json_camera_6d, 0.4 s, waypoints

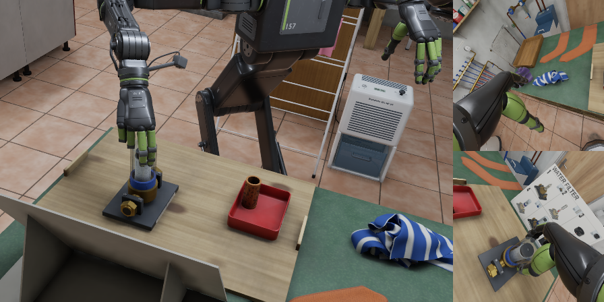R -180 -1 1036, -10 82 57, 24 57 -78, 62, tips 15 8 125, 24 85 125, 7 85 125, -10 40 66, -21 39 59. L 400 -191 1077, -12 81 58, -42 -57 71, 96, tips 15 12 123, 21 -106 124, 4 -106 125, -13 -107 122, -28 -104 102. Base. Camera 777, 12 -81 -57
{"right": {"position": [-0.180, -0.001, 1.036], "rotation": [0.965, -0.058, 0.254, 0.240, 0.575, -0.782], "gripper": 0.062, "thumb": [0.015, 0.008, 0.125], "index": [0.024, 0.085, 0.125], "middle": [0.007, 0.085, 0.125], "ring": [-0.010, 0.040, 0.066], "little": [-0.021, 0.039, 0.059]}, "left": {"position": [0.400, -0.191, 1.077], "rotation": [-0.897, 0.157, -0.414, -0.425, -0.568, 0.705], "gripper": 0.096, "thumb": [0.015, 0.012, 0.123], "index": [0.021, -0.106, 0.124], "middle": [0.004, -0.106, 0.125], "ring": [-0.013, -0.107, 0.122], "little": [-0.028, -0.104, 0.102]}, "base": [0.000, 0.000, 0.000]}

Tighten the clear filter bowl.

{"right": {"position": [-0.182, -0.001, 1.035], "rotation": [0.664, -0.364, 0.653, 0.740, 0.444, -0.505], "gripper": 0.045, "thumb": [0.015, 0.019, 0.125], "index": [0.024, 0.072, 0.125], "middle": [0.006, 0.073, 0.126], "ring": [-0.010, 0.040, 0.065], "little": [-0.021, 0.039, 0.059]}, "left": {"position": [0.400, -0.191, 1.078], "rotation": [-0.897, 0.158, -0.414, -0.425, -0.568, 0.705], "gripper": 0.096, "thumb": [0.015, 0.012, 0.123], "index": [0.021, -0.106, 0.124], "middle": [0.004, -0.106, 0.125], "ring": [-0.013, -0.107, 0.122], "little": [-0.028, -0.104, 0.102]}, "base": [0.000, 0.000, 0.000]}
